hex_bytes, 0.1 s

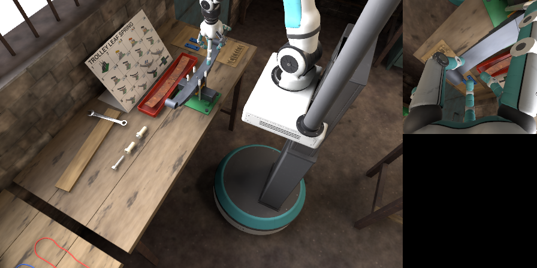R 48 866 1039, 6 99 12, -89 0 45, 46, tips 0 -30 147, 113 -37 129, 18 25 147, -19 25 147, -113 -37 129. Base. Camera 1923, 0 85 53, 100 0 0

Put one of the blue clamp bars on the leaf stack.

7718977947DF8146B1C4B8008208067F07FE8077ED7E48068107E48067F48007FA800800800
